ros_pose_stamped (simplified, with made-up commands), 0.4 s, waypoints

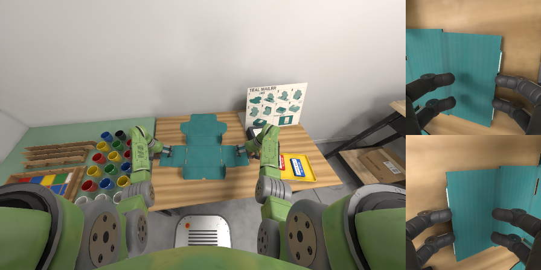R 507 -255 21, 0 32 -95, 0 95 32, 50, tips 18 -34 131, 18 31 131, -18 31 131, -18 -34 131. L 507 245 10, 0 -32 -95, -1 95 -32, 50, tips 18 35 131, 18 -32 131, -18 -32 131, -18 34 131. Base. Head 0 54. Camera 106 0 800, 58 0 -81, 0 -100 0
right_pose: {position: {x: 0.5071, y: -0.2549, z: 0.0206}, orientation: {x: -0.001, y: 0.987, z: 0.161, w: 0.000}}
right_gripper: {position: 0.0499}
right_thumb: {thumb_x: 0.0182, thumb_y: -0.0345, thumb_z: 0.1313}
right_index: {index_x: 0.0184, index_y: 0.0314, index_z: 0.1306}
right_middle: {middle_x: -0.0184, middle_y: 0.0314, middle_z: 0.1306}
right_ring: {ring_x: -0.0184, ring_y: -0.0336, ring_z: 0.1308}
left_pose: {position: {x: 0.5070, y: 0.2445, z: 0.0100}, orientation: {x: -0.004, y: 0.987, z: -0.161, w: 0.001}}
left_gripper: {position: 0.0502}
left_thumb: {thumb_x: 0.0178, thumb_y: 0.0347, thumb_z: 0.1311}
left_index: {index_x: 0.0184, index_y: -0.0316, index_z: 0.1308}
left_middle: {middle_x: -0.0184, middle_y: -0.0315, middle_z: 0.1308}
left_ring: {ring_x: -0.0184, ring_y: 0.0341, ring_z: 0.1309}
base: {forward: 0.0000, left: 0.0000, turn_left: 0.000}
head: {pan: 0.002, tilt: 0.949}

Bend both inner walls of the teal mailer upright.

right_pose: {position: {x: 0.5068, y: -0.2519, z: 0.0199}, orientation: {x: -0.001, y: 0.986, z: 0.164, w: 0.000}}
right_gripper: {position: 0.0343}
right_thumb: {thumb_x: 0.0182, thumb_y: -0.0273, thumb_z: 0.1294}
right_index: {index_x: 0.0184, index_y: 0.0316, index_z: 0.1306}
right_middle: {middle_x: -0.0184, middle_y: 0.0316, middle_z: 0.1306}
right_ring: {ring_x: -0.0184, ring_y: -0.0285, ring_z: 0.1299}
left_pose: {position: {x: 0.5061, y: 0.2396, z: 0.0199}, orientation: {x: -0.003, y: 0.986, z: -0.165, w: -0.001}}
left_gripper: {position: 0.0343}
left_thumb: {thumb_x: 0.0187, thumb_y: 0.0275, thumb_z: 0.1293}
left_index: {index_x: 0.0184, index_y: -0.0316, index_z: 0.1310}
left_middle: {middle_x: -0.0184, middle_y: -0.0316, middle_z: 0.1310}
left_ring: {ring_x: -0.0184, ring_y: 0.0286, ring_z: 0.1309}
base: {forward: -0.0001, left: -0.0002, turn_left: 0.000}
